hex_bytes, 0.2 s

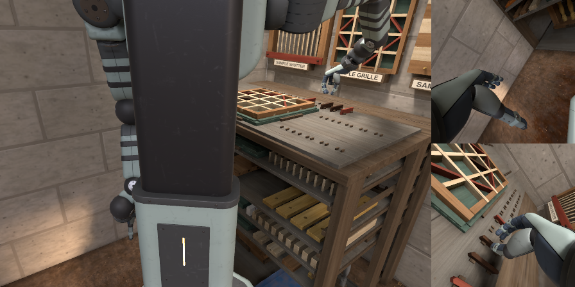R 467 232 1087, -1 100 -1, -52 0 85, 16, tips 12 25 104, 19 53 105, 5 54 105, -8 34 56. L -288 660 757, -3 100 7, 35 8 -93, 81, tips 13 10 103, 18 -89 104, 3 -89 105, -11 -90 102. Base. Camera 1150, 1 40 92, 100 -3 0

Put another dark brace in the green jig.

71774A8A480280A74CCCA8008008008008008008008008008008008008008008008037F9800000800800800800800800800800800800800800800800800
